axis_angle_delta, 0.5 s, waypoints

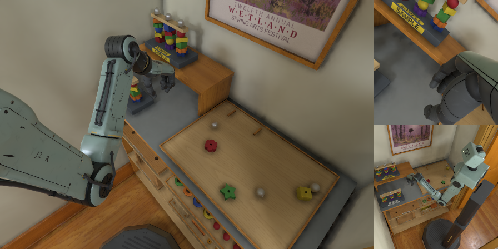R 567 50 165, 0 1 -100, 95 -31 -1, 37, tips 19 28 149, 31 84 150, 8 84 150, -13 49 80. Base. Camera 55 -283 678, 59 25 -76, 39 -92 0

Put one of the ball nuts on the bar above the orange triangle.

position: -2.9 -13.5 -4.3; rotation: -0.14 0.00 0.99 4.1; gripper: 3.7; thumb: 0.0 -0.1 0.0; index: 0.0 0.0 0.0; middle: 0.0 0.0 0.0; ring: 0.0 0.0 0.0
base: 0.0 0.0 0.0
